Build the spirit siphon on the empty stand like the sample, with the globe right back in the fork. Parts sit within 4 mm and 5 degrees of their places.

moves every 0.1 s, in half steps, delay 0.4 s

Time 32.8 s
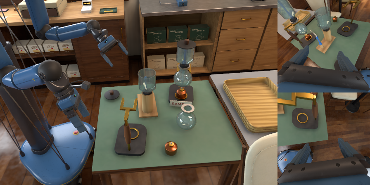C539 R442651392535592483511478403094e355624438 L469649502560560448421536451094e357625551

hold
B501496502
B504487507
B509476514
B513464520
B517455525
R502506490 B520448529
B521444532
B521443533
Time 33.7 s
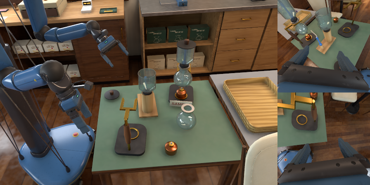C539 R446651388535592483514477404094e358624432 L470649500562560449422536448094e356625546

B521444532
B520449530
B517456526
B513465520
B508476514
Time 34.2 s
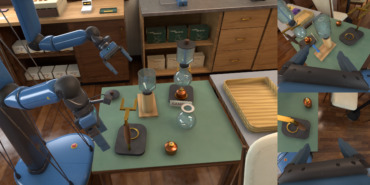C539 R466652370537592488525478406094e372624405 L476649483567560457429537440094e358625518

B504487508
hold
hold
hold
hold
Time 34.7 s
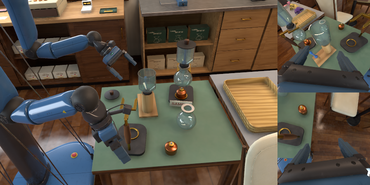C539 R480652359537592491532478408094e385624386 L482649473570561463434537435094e361625497

hold
hold
hold
hold
R501498504
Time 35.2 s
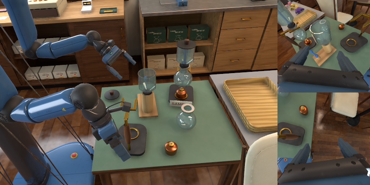C539 R480651360538592491532478408094e385624385 L481649474571560463434536434094e361625496

R519506512507498493500
R539516523515496485500
R553520530522494479500
R560522535524490477500
R561522537525490474500
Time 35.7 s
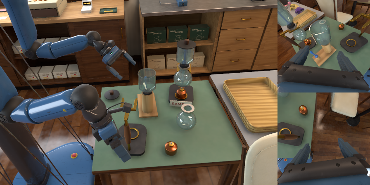C539 R481652361538592492532478408094e385624385 L481649474571560463434536434094e361625496

R557520539525490474500
R554518542525488474500
R552518542523486473500
R547518541523486473500
R543516542523486471500
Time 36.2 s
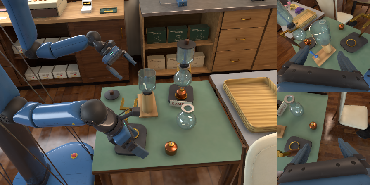C539 R496658369556582514536491407094e387624384 L481649474570560463434537434094e361625496

R539514543520488469500
R533512542518490470500
R524508536513492473500
R516506527510494480500
R509502514506498489500
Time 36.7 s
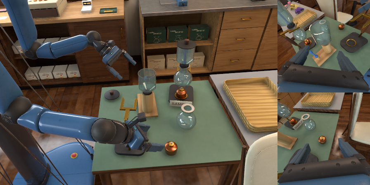C539 R509663381571560538547500412094e391623383 L481649474570560463434537434094e361625496

R503500504
hold
hold
hold
R500508500e500508500 L500508500e500508500
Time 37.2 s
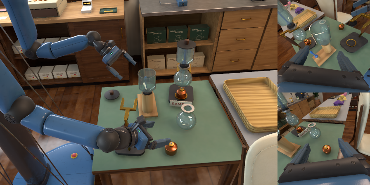C539 R514665388578542546551500414094e394622383 L481649474570560463434536434094e361625496

R500522500e500522500 L500522500e500522500
R500534500e500536500 L500536500e500536500
R500546500e502540500 L500546500e498542500
R500552500e504540499 L500552500e498542500
R500544500e502540500 L500544500e500540500
R500538500e500540500 L498538500e500540500
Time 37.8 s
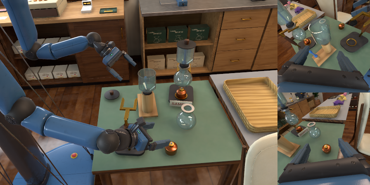C539 R514668388578542546551500414094e394625383 L481652474570560463434537434094e361627496

R500538500e500540500 L498538500e500540500
R498538500e500540500 L500540500e500540500
R500538500e500540500 L500540500e500540500
R500538500e500540500 L500538500e500540500
R500534500e500540500 L500532500e500540500
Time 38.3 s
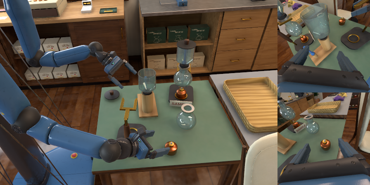C539 R514680388578542546551500414094e394636383 L481664474571560463434537434094e360638496

R500522500e498536500 L500520500e502536500
hold
hold
R498500500
hold
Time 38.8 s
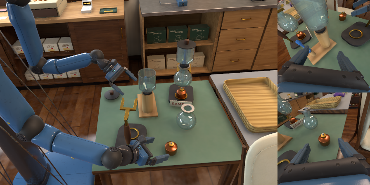C539 R514691388578542546551500414094e394647383 L481675474571560463434536434094e361649496

hold
R521512514500500500482
R544526526
R553530530
R551528528
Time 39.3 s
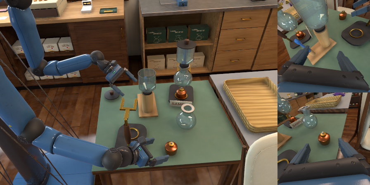C539 R514692388578542546551500414094e393649383 L481676474571560463434537434094e361651496

R542522524
R528514519
R512508510
R502502502
hold
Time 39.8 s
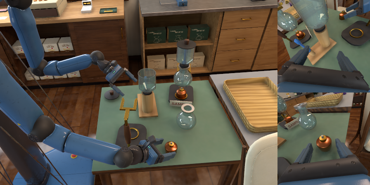C539 R525698394578542546551500414076e405646382 L481676474570560463434536434094e361652496

hold
R500500500500500500460
R500500500500500500460
R500498500500500500460
R500498500500500500460
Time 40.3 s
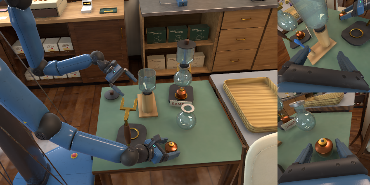C539 R529700397578542546551500414076e411644382 L481676474571560463434537434094e361652496

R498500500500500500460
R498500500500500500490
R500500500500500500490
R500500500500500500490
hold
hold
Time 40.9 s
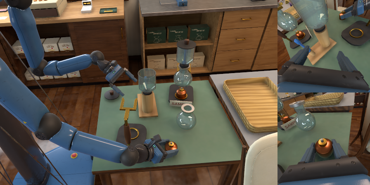C539 R529700397578542546551500414054e411644382 L481676474571560463434536434094e361652496

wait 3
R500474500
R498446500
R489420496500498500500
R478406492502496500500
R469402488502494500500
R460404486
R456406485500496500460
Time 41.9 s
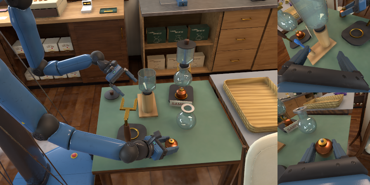C539 R528692397578543546551500414056e408645383 L482676474570560463434536434094e361652496

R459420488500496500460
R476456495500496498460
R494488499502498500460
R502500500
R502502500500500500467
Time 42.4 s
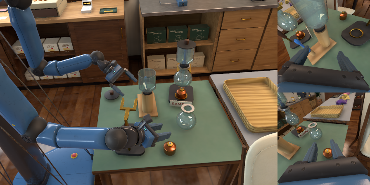C539 R518666393576543549554500416044e397648383 L481676474570560463434536434094e361652496

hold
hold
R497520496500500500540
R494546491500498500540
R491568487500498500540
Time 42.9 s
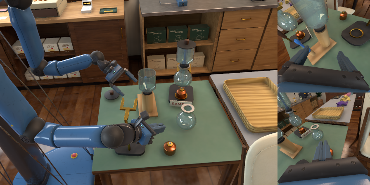C539 R517663393576542550555500417000e395649383 L482676474570560463434536434094e361652496

R491580486500498500540
R491584486500498500540
R490578484500500500540
R491562487500500500537
R494546491
